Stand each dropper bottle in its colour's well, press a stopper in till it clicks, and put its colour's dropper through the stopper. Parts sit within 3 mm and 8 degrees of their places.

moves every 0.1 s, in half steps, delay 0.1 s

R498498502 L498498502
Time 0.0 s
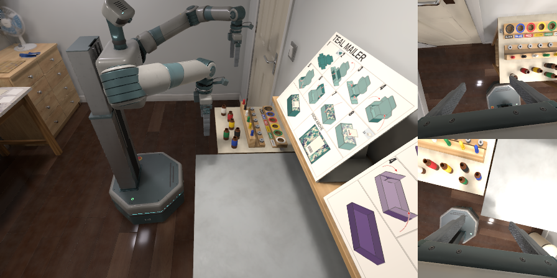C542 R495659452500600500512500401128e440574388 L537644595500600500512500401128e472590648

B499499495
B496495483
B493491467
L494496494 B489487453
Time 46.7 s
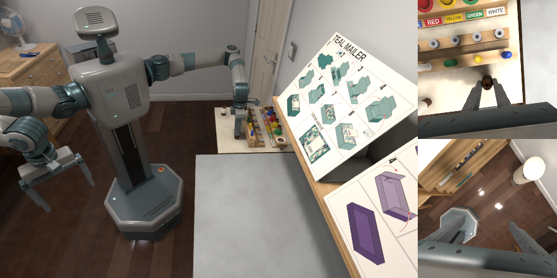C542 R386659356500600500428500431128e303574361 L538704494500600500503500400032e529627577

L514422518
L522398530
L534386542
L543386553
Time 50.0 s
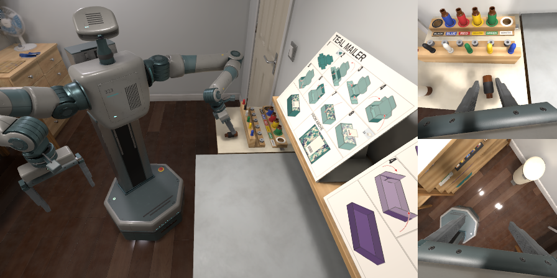C542 R386659356500600500428500431128e303575361 L532704497545589510521500402047e533632568

L484544498
L490538500
L494528500
L498514500
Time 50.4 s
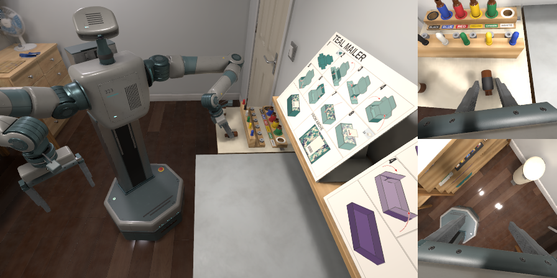C542 R386659356500600500428500431128e303575361 L530711496545589510521500402047e534636565

hold
L500502502
hold
L500500502500502500460
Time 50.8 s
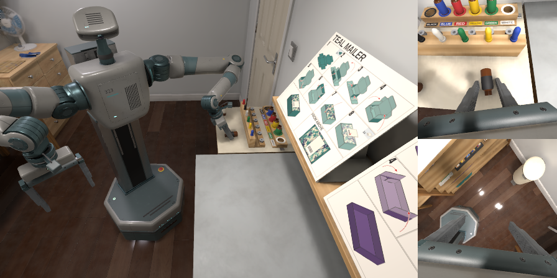C542 R386659356500600500428500431128e303575361 L530712496545589510521500402047e534636565

L498498500500502500460
L498498500500500500460
L498498500500500500490
L500486504500500500490
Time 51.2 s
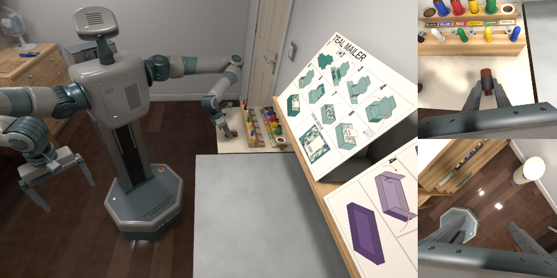C542 R386659356500600500428500431128e303575361 L530713496544589510521500402031e534636565

L504466510500500500490
L508444516494494502500
L510430520484486506500
L512426522474478510500
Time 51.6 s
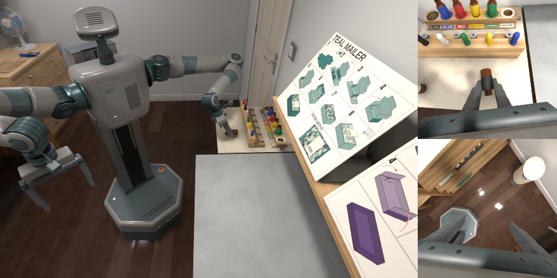C542 R386659356500600500428500431128e303575361 L531707498543590509523499403031e532632571

L514428524470474512500
L518430526468472512500
L522432528468472512500
L524436530468472512500
